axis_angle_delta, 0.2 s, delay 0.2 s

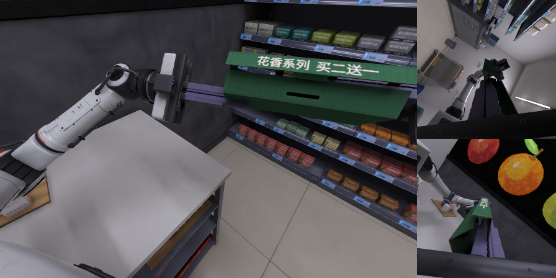R 437 -63 412, 0 100 0, 86 0 50, 1. L 424 57 367, 0 -100 0, 66 0 75, 1. Base. Head 19 42. Camera 149 27 517, 70 24 -67, 33 -95 0

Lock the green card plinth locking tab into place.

right position: 0.2 0.1 -0.4; rotation: -0.61 0.12 0.78 0.3; gripper: 0.0
left position: -0.3 0.1 0.4; rotation: 0.00 1.00 0.00 11.2; gripper: 0.0
base: 0.0 0.0 0.0
